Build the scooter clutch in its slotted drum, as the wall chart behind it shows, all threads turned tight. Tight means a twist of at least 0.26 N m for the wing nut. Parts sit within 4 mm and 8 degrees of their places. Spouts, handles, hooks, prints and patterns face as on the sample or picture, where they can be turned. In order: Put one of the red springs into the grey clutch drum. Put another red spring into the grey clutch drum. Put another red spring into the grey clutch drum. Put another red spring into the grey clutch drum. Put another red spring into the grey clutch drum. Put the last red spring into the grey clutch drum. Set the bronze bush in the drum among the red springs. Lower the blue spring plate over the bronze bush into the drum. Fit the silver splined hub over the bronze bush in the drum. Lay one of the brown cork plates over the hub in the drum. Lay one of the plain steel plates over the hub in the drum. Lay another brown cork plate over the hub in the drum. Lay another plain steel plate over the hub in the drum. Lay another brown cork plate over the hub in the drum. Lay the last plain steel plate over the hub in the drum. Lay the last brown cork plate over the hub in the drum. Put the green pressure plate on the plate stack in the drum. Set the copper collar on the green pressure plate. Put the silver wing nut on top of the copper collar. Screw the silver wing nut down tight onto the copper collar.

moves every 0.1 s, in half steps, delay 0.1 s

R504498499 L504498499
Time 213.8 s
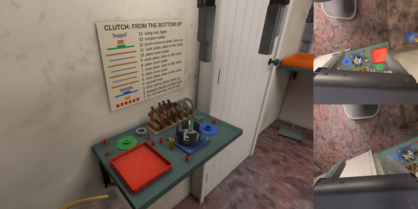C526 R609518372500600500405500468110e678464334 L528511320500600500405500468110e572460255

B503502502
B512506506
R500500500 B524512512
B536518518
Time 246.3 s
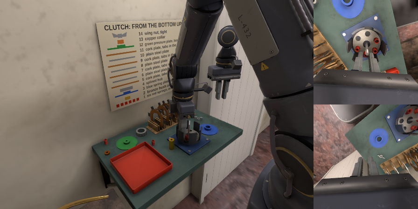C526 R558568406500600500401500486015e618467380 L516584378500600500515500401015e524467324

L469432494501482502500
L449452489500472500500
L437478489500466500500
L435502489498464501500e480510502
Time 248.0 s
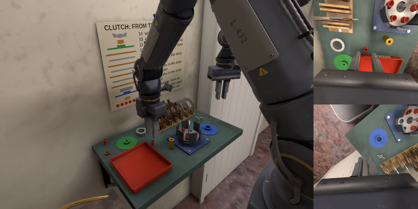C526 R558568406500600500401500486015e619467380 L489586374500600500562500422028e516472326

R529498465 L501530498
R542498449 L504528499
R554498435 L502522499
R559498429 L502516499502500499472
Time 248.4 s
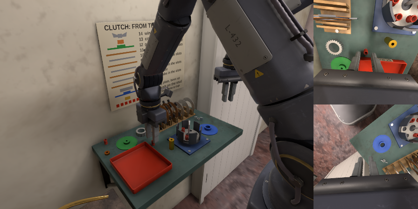C526 R564568399500600500401500486015e624464376 L489592374500600500562500422028e514474329

R558500427 L502508499
R555500430
R548500443
R537498456
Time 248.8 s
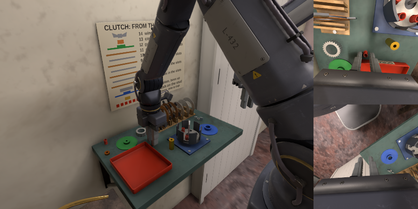C526 R577568382500600500401500486015e636459368 L489595374500600500562500422011e513476330

R521498473
R511498487
R505500495
hold
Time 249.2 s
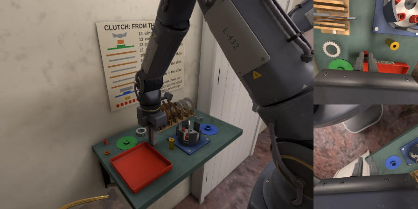C526 R581568378500600500401500486015e639458366 L489595374500600500562500422010e513476330

L502484499
L502464499
L510438499500504500500
L523424502498508501500
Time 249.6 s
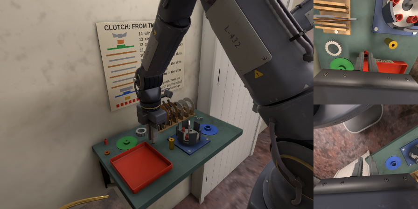C526 R581568377500600500401500486015e639458366 L489590374500600501562500422010e515472326

L550426507498518501500
L578436511500530500500
L593450513500536500500
L599456513500536500500
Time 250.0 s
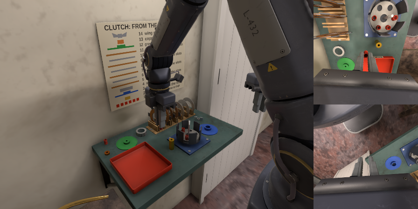C526 R581568377500600500401500486015e639458366 L499576376500600500551500414010e521467320

L604460514499538498500
L598468514499536498500
L582496512500530500500
L563524509500524500500
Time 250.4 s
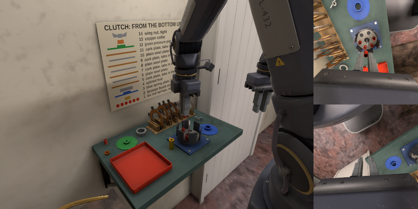C526 R581568377500600500401500486015e639458366 L522568379500600500523500403010e529462317

L535550505500514500500
L513562501
L504566499
L501560498
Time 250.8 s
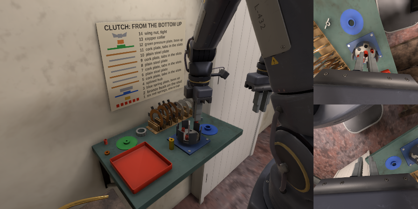C526 R581568377500600500401500486015e639458366 L528579380500600500514500401010e529466326

L499540498
L499522498
L502508499
L501502498
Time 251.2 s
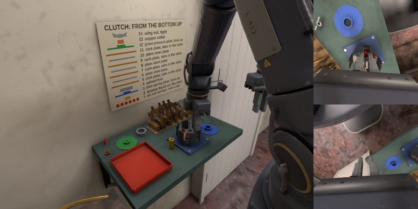C526 R581568377500600500401500486015e639458366 L528587380500600500515500401010e529468330

hold
hold
hold
L500502500
L500508500
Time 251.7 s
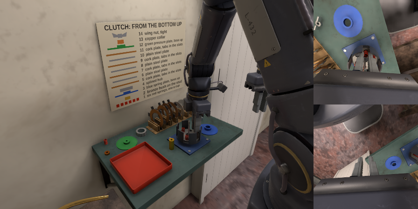C526 R581568377500600500401500486015e639458366 L528587380500600500515500401010e529468330

L501510498
L501506498
hold
hold
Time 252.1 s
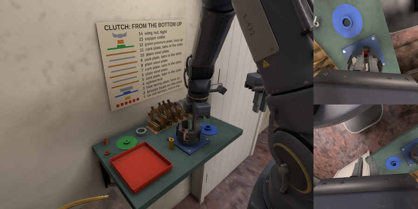C526 R581568377500600500401500486015e639458366 L528589380500600500515500401010e529468331

hold
hold
L502500499500500500510
L502500499500500500505
hold
L499500498
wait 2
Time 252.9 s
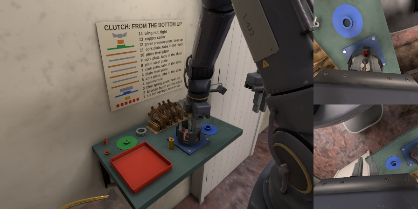C526 R581568377500600500401500486015e639458366 L528589380500600500515500401015e529469332

L501496498
L501484498e492496488
L502466499
L498438501
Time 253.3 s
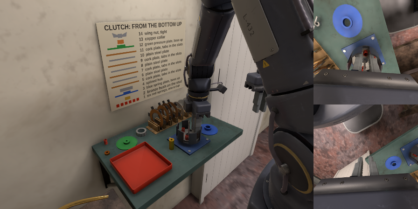C526 R581568377500600500401500486015e639458366 L528587380500600500515500401015e528468331

L493420498500504500513
L470430496501512504500
L443454496502522506500
L419486494502530508500
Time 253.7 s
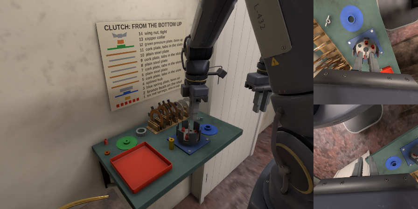C526 R581568377500600500401500486015e639458366 L522572379498600501506501400024e527464319

L403506494505534509500
L398518492505536511500
L398520492503536512500
L398522494503538512500
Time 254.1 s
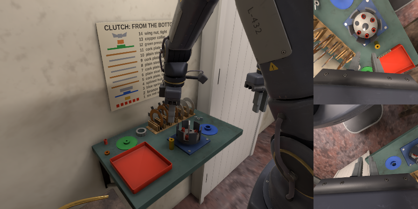C526 R581568377500600500401500486015e639458366 L500575378492599505480503402028e520466317

L401520495505538511500
L398520494505538511500
L400520493503536512500
L402520492503536512500
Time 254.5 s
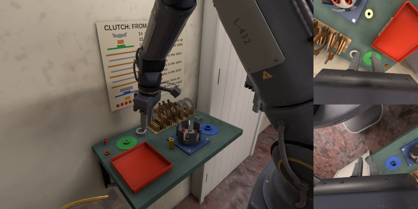C526 R581568377500600500401500486015e639458366 L481579378487599511457504410028e514469317

L400518493505538511500
L401518495505536511500
L403518494505536511500
L413516495505532511500
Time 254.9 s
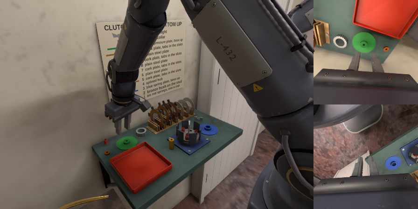C526 R581568377500600500401500486015e639458366 L460584377484597518434503425028e503476315

L430512495503526510500
L458506497502518506500
L477504498501510504500
hold
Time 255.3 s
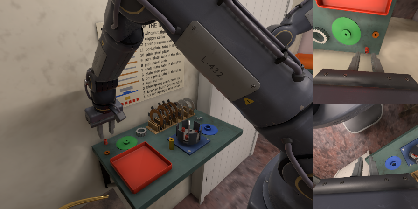C526 R581568377500600500401500486015e639458366 L446586376482596523422500437028e495483313

hold
hold
hold
L501510502
L497524505
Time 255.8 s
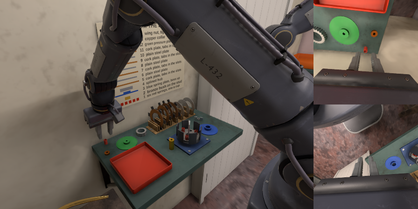C526 R581568377500600500401500486015e639458366 L446587376482596523422500438028e495483313

L496530507
L496528507
L497524505
L499516502
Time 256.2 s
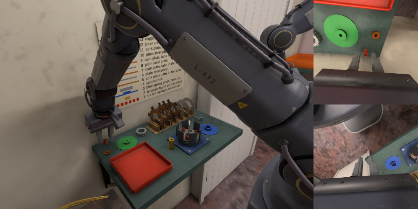C526 R581568377500600500401500486015e639458366 L444594378482596523422500438028e492488316

L500508500
hold
hold
L502498499500500500471
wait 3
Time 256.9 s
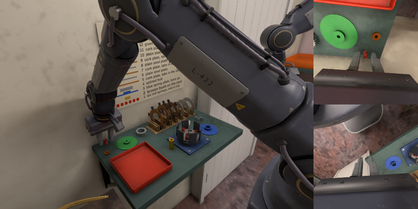C526 R581568377500600500401500486015e639458366 L444595378482596523422500438028e491489317

hold
hold
hold
hold
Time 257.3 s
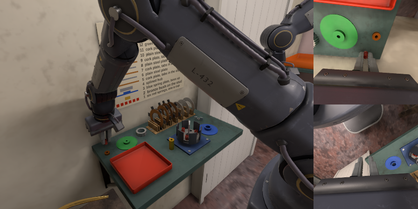C526 R581568377500600500401500486015e639458366 L444595378482596523422500438011e491489317

L502494499
L502482499
L504468499
L508446500500504500500
L521430500500508500500
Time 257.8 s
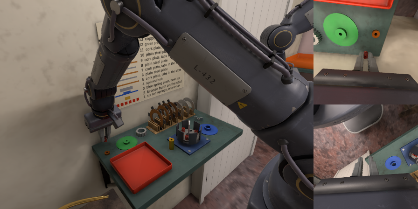C526 R581568377500600500401500486015e639458366 L445589378482596523421500438011e493485315

L546428501500518500500
L571444501500526500500e527462463
L585460501500532500500
L594470500500536500500
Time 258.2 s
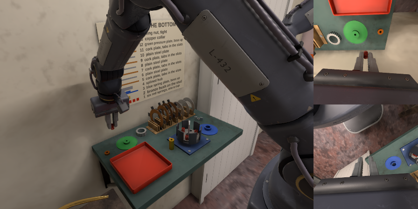C526 R581568377500600500401500486015e639458366 L458577378486596526412500453011e500477307

L596474502500538500500
L596474500500536500500
L596476500499536498500
L598476499499536498500
